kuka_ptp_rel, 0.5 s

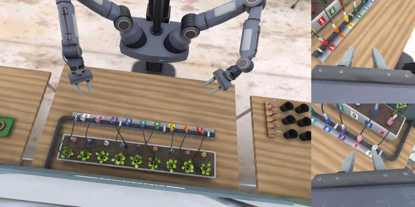R joints 69 27 62 107 -45 27 -26, 523 -332 1020, 59 18 -79, 53 -82 21, 41. L joints 92 33 74 105 -7 53 -85, 421 327 1020, 34 -62 -71, -87 -49 1, 43. Torso joints 542. Base. Camera 891 38 1957, -35 1 -94, -10 99 5

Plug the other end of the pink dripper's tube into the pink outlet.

R: PTP_REL {A1 24.92, A2 15.86, A3 22.27, A4 -2.30, A5 16.96, A6 25.56, A7 -37.99}
R: GRIP(44.3)
L: PTP_REL {A1 -0.14, A2 0.11, A3 -0.14, A4 -0.07, A5 -0.08, A6 -0.02, A7 0.02}
